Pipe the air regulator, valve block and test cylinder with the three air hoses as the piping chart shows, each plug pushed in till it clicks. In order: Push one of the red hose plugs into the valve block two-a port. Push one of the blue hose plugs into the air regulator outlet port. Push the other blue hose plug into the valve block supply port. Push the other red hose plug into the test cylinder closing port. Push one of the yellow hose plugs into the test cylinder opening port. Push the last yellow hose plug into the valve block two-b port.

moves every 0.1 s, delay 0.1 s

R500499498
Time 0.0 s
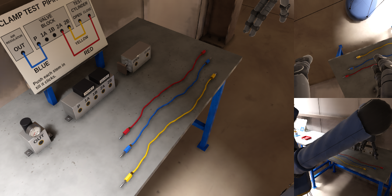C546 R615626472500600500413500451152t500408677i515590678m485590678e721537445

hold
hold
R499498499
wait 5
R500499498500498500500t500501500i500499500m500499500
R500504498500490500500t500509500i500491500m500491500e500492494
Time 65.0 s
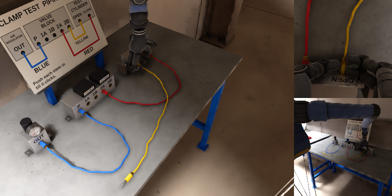C546 R490690486500600500443500418017t500479659i515519659m485519659e583547480

R509472489t500500499i500501500m500501500
R516467477500499500500m500499500
R524470463500497500500
R525477452500492500500
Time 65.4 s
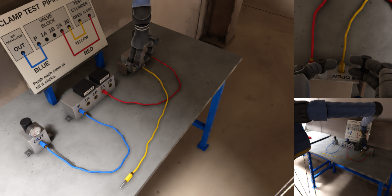C546 R494682481500600500443500418024t500476659i515523660m485523660e590542482

R523485446500487499500e509487503
R514491441499481499500e495489498
R506494438499478499500e485492495
R499496437499477499500
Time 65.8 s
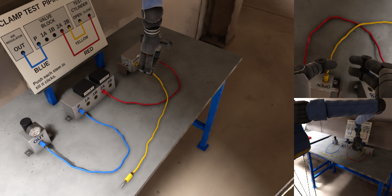C546 R503674460499600500459500409024t500476659i515523660m485522660e595536484

R495497437500476499500
R492499437500476499500e464501486
R489498437499477500500e461499483
R488498438499477500500e461499482
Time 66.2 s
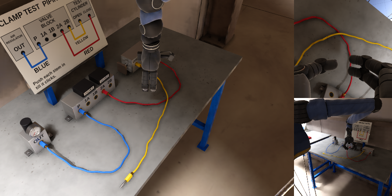C546 R501674434500600501492501400024t500476659i515523660m485522660e583534479

R487499439499477500500e460501480
R486499439499477500500e457502476
R485500439500477500500
R485500440500477500500
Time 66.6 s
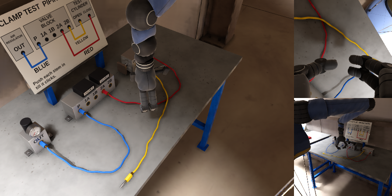C546 R495674408500600500526500403024t500476659i515523660m485522660e565533470

R486501440500477500500e456504468
R485501439499477500500e457503466
R486503439499477500500e458503464
R487507440500478500500
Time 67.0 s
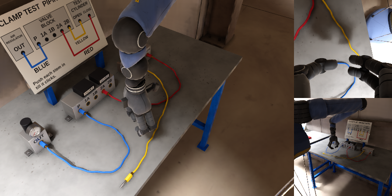C546 R489675383500600500557500418024t500476659i515523660m485522660e545534456

R488510441500480500500
R492515446499486500500
R495519454499491501500e474518470
R498518467500496501500
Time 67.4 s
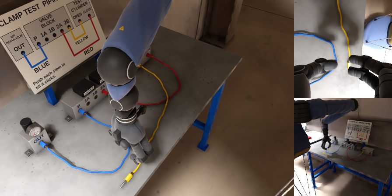C546 R484679359501600500577499437024t500476659i515523660m485522660e529538439

R499513478
R500506489
hold
hold
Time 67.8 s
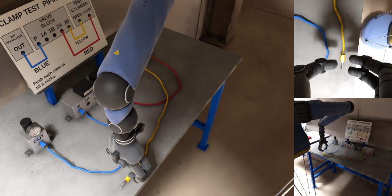C546 R483686349500600500580500440024t500476659i515523660m485522660e523543432

hold
R500499498
hold
hold
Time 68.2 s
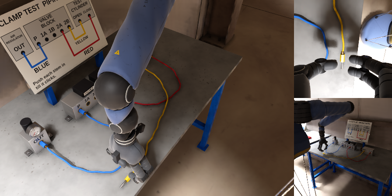C546 R483686349500600500580500439024t500476659i515523660m485522660e523543432

R501498498
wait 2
R500499499
hold
R501503500
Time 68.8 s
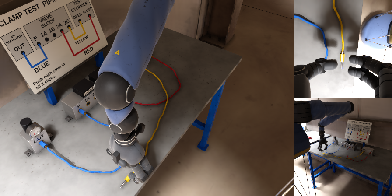C546 R483685349500600500580500439024t500476659i515523660m485522660e523543432

R501510502500499500500
R501517503
R501522503
R501523502
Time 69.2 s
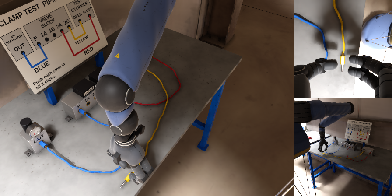C546 R483689350500600500580500440024t500476659i515523660m485522660e523546432

R501520500
R501515498500499500500
R500510498
R500506499
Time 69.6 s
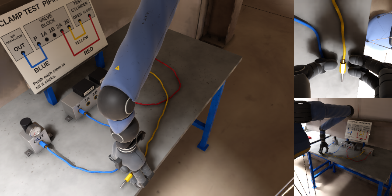C546 R484698351501600500580499441024t500476659i515523660m485522660e523553431

R501503499
hold
hold
R501499499t500504501i500496501m500496501
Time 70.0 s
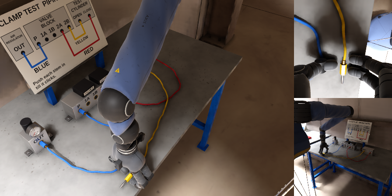C546 R483700351500600500581500441023t500476658i515522659m485522660e523554431

R501496500
Rt500504500i500495500m500495500e499496499
Rt500504500i500495500m500495500
R500498498i500495500m500495500
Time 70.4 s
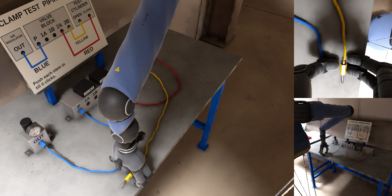C546 R483699351500600500581500441015t500480659i515518660m485518660e523553431

Rt500503500i500495500m500495500
Rt500504500i500495500m500495500
Rt500499500i500495500m500499500
Ri500495499
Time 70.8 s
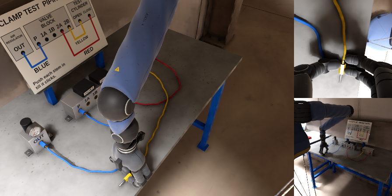C546 R483699351500600500581500441007t500483659i515513661m485514661e523552431

Rt500499499i500494499
Ri500494499
hold
Rt500502499i500499499m500499499
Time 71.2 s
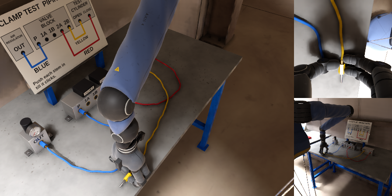C546 R483699351500600500581500441007t500481659i515508661m485514661e523552431

Rt500505498i500497498m500496498
hold
R501497499
R501493500
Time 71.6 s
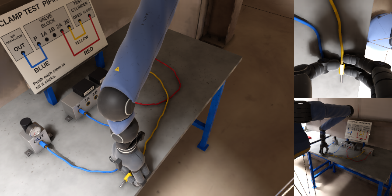C546 R483699351500600500581500441006t500482659i515508661m485513660e523552431

R500483502500501500500
R500474507500502500500t500504498i500496498
R499471522498509500500
R499475537495516499500t500505497i500495497m500496498
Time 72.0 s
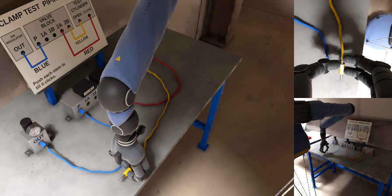C546 R484691353500600499579499439005t500483658i515508661m485513660e524548433

R499482546493521499500t500506497
R500487546492524498500m500495498e544499545
R500492545492526498500t500507497i500494497
R499493544493526499500m500494498
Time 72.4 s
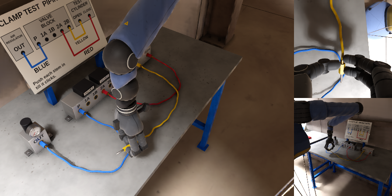C546 R483684372500599489556491417005t500483658i515508661m485512660e540545452

R500496543493526499500t500508496i500493496m500494497
R500497544493526499500
R500499545492526499500t500509495i500492495m500493496e546511529
R500499545492526499500e545509526
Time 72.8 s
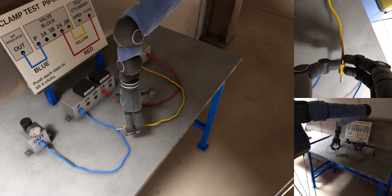C546 R483683391496598479520481404004t500483659i515509661m485512660e560548467

R500499545492526499500
R500500544492525499500t500510495i500490495m500492496
R499501545493526499500
R499502544493526499500t500511494i500490494m500491495
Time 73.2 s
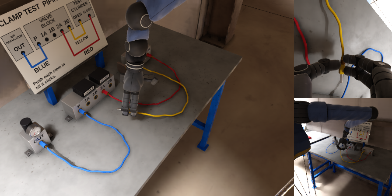C546 R482683411488595471483469406004t500483659i515508661m485512660e579553477

R497502546493526499500e536511512
R495504546493524499500t500512493i500489493m500490494
R488508544495518500500
R483513538497510500500
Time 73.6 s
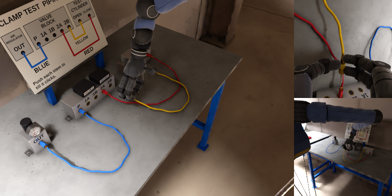C546 R480685431479592467451461422004t500484659i515508661m485512660e593557482

R481512527499505500500t500514492i500487492m500489494
R485510515
R492505505m500488494
hold
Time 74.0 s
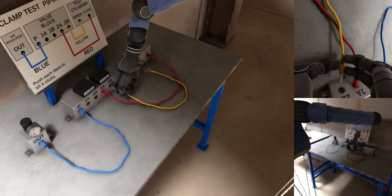C546 R473690441477591466446459426004t500484659i515508661m485512660e591562481

Rt500515491i500486491m500487493
hold
Rt500516490i500485491m500486492
hold
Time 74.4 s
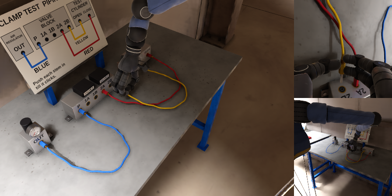C546 R473690441476591467446459426004t500484659i515508661m485512661e591562481

R497498499t500517489i500484490e494499498
R494497501501500501500e493498498
R492497502t500518489i500483490m500485491
R492498503
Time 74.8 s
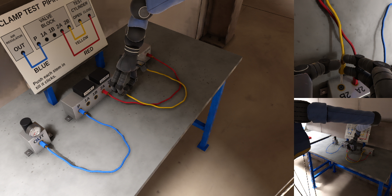C546 R471690442476591467446459426004t500484659i515508662m485512661e590561481

R492498504t500519488i500483489m500484491
R493499504
R493499504
R493498504
